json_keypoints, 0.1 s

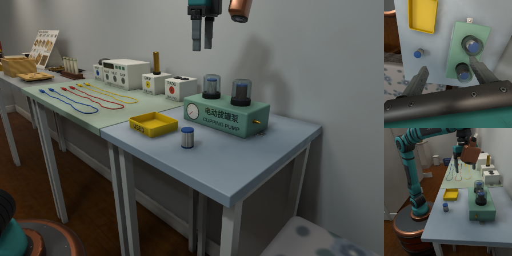R 549 -412 238, 0 0 -100, 97 25 0, 85. Camera -52 -805 275, 76 54 -36, 58 -81 1
{"arm": {"points": [548.8, -412.1, 357.9, 498.0, -425.2, 237.9, 599.7, -398.9, 237.9]}}

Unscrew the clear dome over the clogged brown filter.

{"arm": {"points": [563.5, -432.7, 353.2, 512.3, -420.3, 233.3, 614.4, -444.9, 233.2]}}
